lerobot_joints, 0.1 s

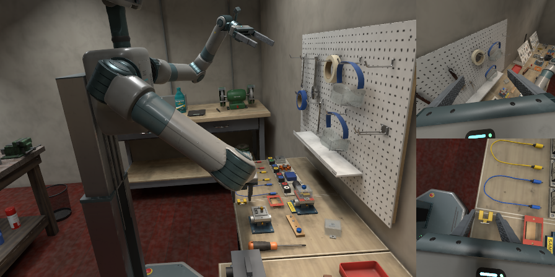R joints 54 19 -99 95 -124 50 -9, 461 67 26, -1 40 -92, 100 2 0, 61. L joints 65 63 -22 112 -84 73 0, 624 314 693, 63 -63 -46, -71 -71 0, 128. Torso joints 862. Base. Camera 364 -1041 700, -3 95 -32, 100 0 -9
{"right_j1.pos": 53.5, "right_j2.pos": 19.4, "right_j3.pos": -99.4, "right_j4.pos": 94.9, "right_j5.pos": -123.9, "right_j6.pos": 50.5, "right_j7.pos": -8.9, "right_grip.pos": 48, "left_j1.pos": 65.3, "left_j2.pos": 62.6, "left_j3.pos": -22.1, "left_j4.pos": 111.9, "left_j5.pos": -83.6, "left_j6.pos": 73.5, "left_j7.pos": 0.3, "left_grip.pos": 100, "t1.pos": 862.3, "forward.pos": 0.0, "left.pos": 0.0, "turn_left.pos": 0.0}

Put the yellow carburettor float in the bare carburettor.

{"right_j1.pos": 53.2, "right_j2.pos": 19.3, "right_j3.pos": -99.4, "right_j4.pos": 94.5, "right_j5.pos": -124.2, "right_j6.pos": 50.3, "right_j7.pos": -8.8, "right_grip.pos": 48, "left_j1.pos": 65.3, "left_j2.pos": 62.6, "left_j3.pos": -22.1, "left_j4.pos": 111.9, "left_j5.pos": -83.6, "left_j6.pos": 73.5, "left_j7.pos": 0.3, "left_grip.pos": 100, "t1.pos": 862.3, "forward.pos": -0.1, "left.pos": -0.1, "turn_left.pos": 0.0}
